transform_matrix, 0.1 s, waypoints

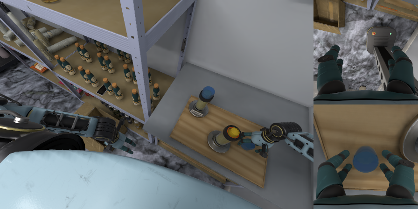R 419 -400 35, 0 0 -100, 12 99 0, 71, tips 19 -44 131, 19 44 131, -19 43 131, -19 -44 131. L 198 238 82, 0 0 -100, 0 -100 0, 112, tips 19 66 131, 19 -66 131, -19 -66 131, -19 66 131. Base. Camera 116 20 728, 48 16 -86, 31 -95 0
right matrix: -0.992 0.124 0.000 0.419 0.124 0.992 -0.001 -0.400 0.000 -0.001 -1.000 0.035; gripper: 0.071; thumb: 0.019 -0.044 0.131; index: 0.019 0.044 0.131; middle: -0.019 0.043 0.131; ring: -0.019 -0.044 0.131
left matrix: 1.000 0.001 -0.002 0.198 0.001 -1.000 -0.001 0.238 -0.002 0.001 -1.000 0.082; gripper: 0.112; thumb: 0.019 0.066 0.131; index: 0.019 -0.066 0.131; middle: -0.019 -0.066 0.131; ring: -0.019 0.066 0.131
base: 0.000 0.000 0.000

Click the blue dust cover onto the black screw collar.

right matrix: -0.990 0.138 -0.001 0.420 0.138 0.990 0.000 -0.400 0.001 0.000 -1.000 0.035; gripper: 0.057; thumb: 0.019 -0.031 0.131; index: 0.019 0.032 0.131; middle: -0.019 0.031 0.131; ring: -0.019 -0.032 0.131
left matrix: 1.000 0.001 -0.001 0.199 0.001 -1.000 -0.001 0.239 -0.001 0.001 -1.000 0.082
